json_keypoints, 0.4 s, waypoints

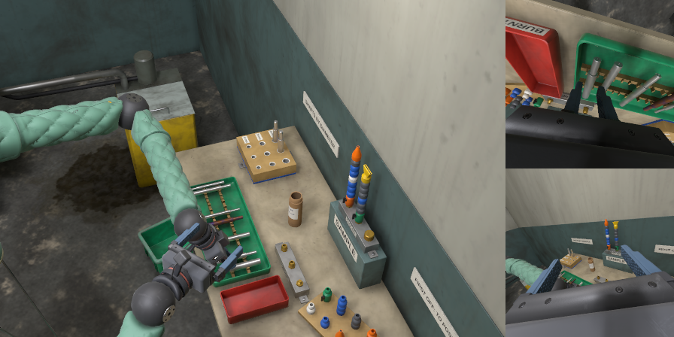R 768 -46 422, 57 82 -7, 82 -57 2, 110. L 777 155 70, 46 8 -88, -28 96 -6, 27. Base. Camera 861 -854 1459, -1 71 -71, 100 -1 -2
{"right": {"points": [698.9, -144.4, 430.8, 714.4, -9.2, 421.0, 820.9, -83.7, 423.4]}, "left": {"points": [721.9, 145.2, 175.8, 770.4, 177.8, 68.3, 783.9, 132.5, 71.1]}, "base": [0.0, 0.0, 0.000]}

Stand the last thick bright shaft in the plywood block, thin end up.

{"right": {"points": [699.2, -144.4, 430.9, 714.7, -9.2, 420.9, 821.2, -83.7, 423.2]}, "left": {"points": [742.9, 148.9, 136.7, 791.6, 182.6, 29.7, 805.5, 137.4, 32.2]}}
